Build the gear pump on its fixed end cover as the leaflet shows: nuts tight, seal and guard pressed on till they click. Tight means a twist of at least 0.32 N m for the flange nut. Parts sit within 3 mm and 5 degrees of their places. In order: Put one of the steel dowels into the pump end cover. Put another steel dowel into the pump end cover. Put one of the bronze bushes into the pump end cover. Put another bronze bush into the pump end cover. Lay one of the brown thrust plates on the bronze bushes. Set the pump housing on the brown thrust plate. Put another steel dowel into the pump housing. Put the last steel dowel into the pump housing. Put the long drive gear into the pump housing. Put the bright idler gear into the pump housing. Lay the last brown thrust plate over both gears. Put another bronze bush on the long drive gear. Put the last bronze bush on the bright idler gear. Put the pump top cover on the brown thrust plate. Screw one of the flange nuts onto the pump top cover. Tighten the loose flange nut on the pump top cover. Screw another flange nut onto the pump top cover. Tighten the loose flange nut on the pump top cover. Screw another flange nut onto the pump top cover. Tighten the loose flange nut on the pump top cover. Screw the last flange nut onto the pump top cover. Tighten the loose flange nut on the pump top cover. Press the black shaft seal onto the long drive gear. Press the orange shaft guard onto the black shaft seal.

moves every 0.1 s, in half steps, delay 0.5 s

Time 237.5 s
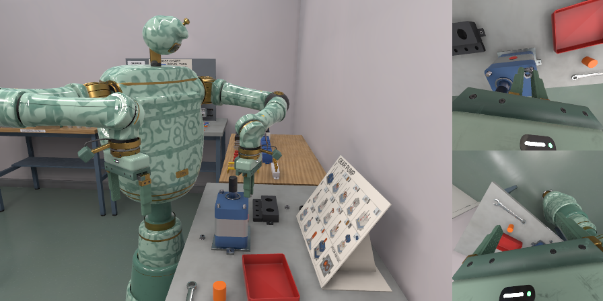C516 R443587418500600500424500565110e371529418 L515612484499600500464500407016e547546548

hold
hold
hold
L499506502
L498512504499500502500
L498514504
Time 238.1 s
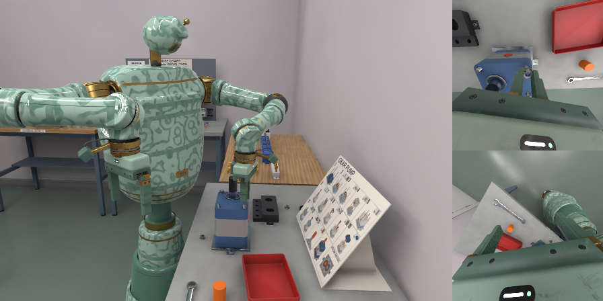C516 R443587418500600500424500565110e371529418 L514613483499600499467499406016e547547547

L498514504
L498514504502500501500
L499512502
L498508499
hold
L500502500
hold
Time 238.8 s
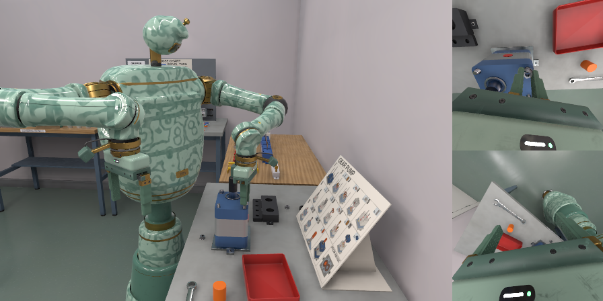C516 R443587418500600500424500565110e371529418 L514617484498600499467499406016e546550547

hold
L500502500500544500500
L500502500500588500500
L500502500500602500500e496526505
L500502500500602500500
L499502502500604500500
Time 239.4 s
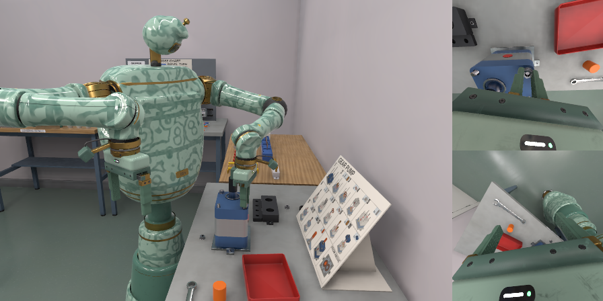C516 R443587418500600500424500565110e371529418 L514618484498600500467499406016e546550547

L499502502500604500500
L499502502500604500500
L499502502500604500500e494526504
L499502502500604500500
L499502502500604500500
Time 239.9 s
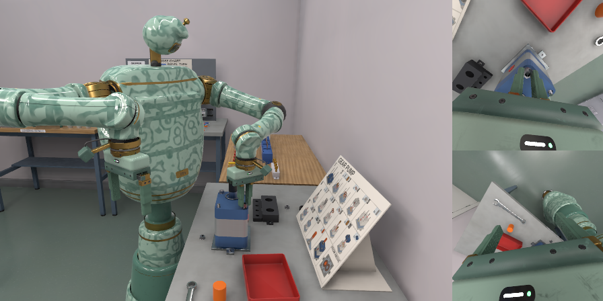C516 R443587418500600500424500565110e371529418 L514618484499600500405499468016e545556548

L499502502500604500500
L499502502499604502500
L499502502499604502500e493526506
L499502502500604500500
L499502502500604500500
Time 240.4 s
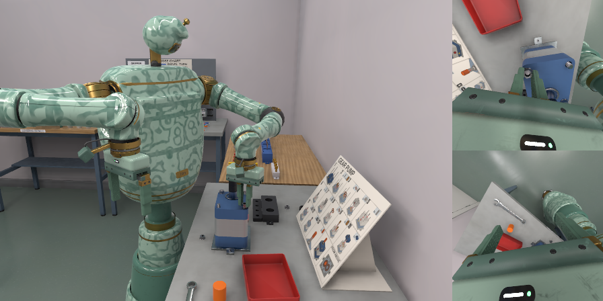C516 R443587418500600500424500565110e371529418 L514618484499600500421499561016e544561549

L499502502499604502500
L499502502499604502500
L499502502500604500500e489526506
L499502502498606499500
L499502502499604502500
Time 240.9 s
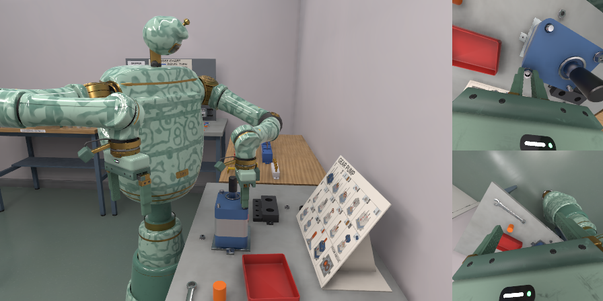C516 R443587418500600500424500565110e371529418 L514618484499600500507500600016e543566550

L499502502499604502500
L499502502499604502500
L498502499499604502500e486524503
L498502499499598502510
L497502501499562502500
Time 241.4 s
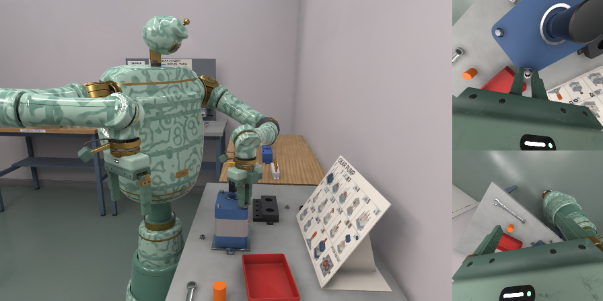C516 R443587418500600500424500565110e371529418 L515618484499600499587501549016e540571551

hold
L500500500
hold
hold
hold
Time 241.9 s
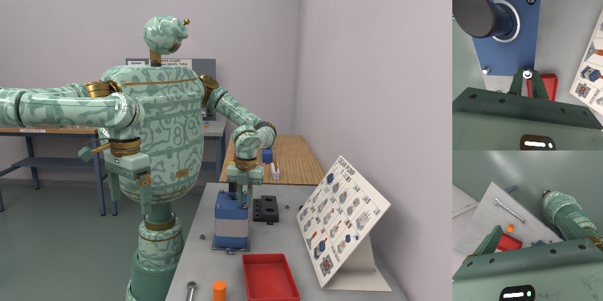C516 R443587418500600500424500565110e371529418 L514619484498600499594501467026e538576551

L500498500500456500500
L499498502500410500500
L501498503501396498500e509486499
L502500501501396498500
L500500500500396500500
L499498502500394500500
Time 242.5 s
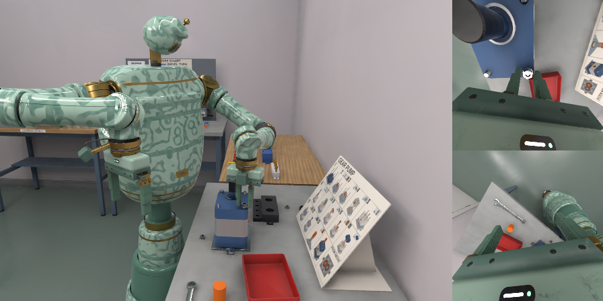C516 R443587418500600500424500565110e371529418 L514619483498600499596502470026e538575551

L499498502500394500500
L500498500500396500500
L500500500502396501500e506486496
L499500502502394501500
L499498502500394500500
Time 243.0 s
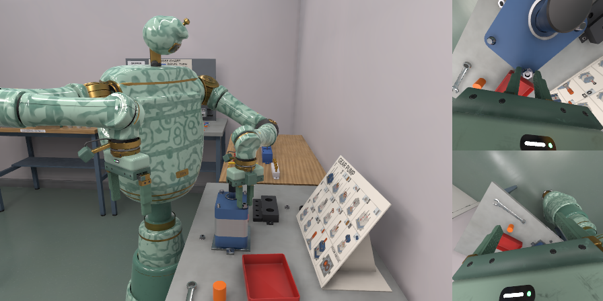C516 R443587418500600500424500565110e371529418 L515619484499600499577502564026e541570551

L499498502500396500500
L500498500502396501500
L500500500502394501500e502484494
L500500500500394500500
L500500500500396500500
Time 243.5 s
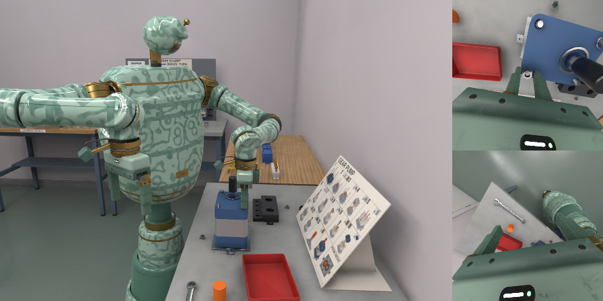C516 R443587418500600500424500565110e371529418 L514619484499600500487500599026e543565550

L500498500500396500500
L500498500500394500500
L500498500500394500500e503484497
L499498502502396501500
L500498500502396501500
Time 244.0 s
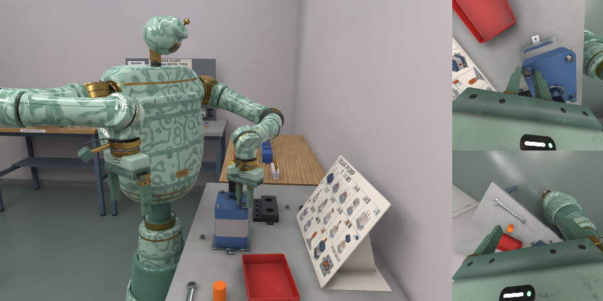C516 R443587418500600500424500565110e371529418 L514619484499600500409499542026e545559549

L500500500500396500500
L500500500500394500500
L500498500500394500500e503486499
L502498501500396500500
L501500503500404500500
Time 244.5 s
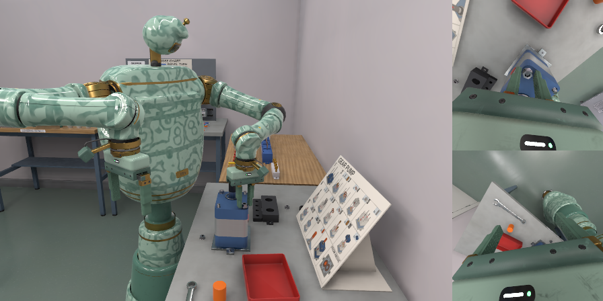C516 R443587418500600500424500565110e371528418 L514619484498600501416499446026e546554548

L500498500500440500500
L499498502500480500500
hold
L500500500500500500474
hold
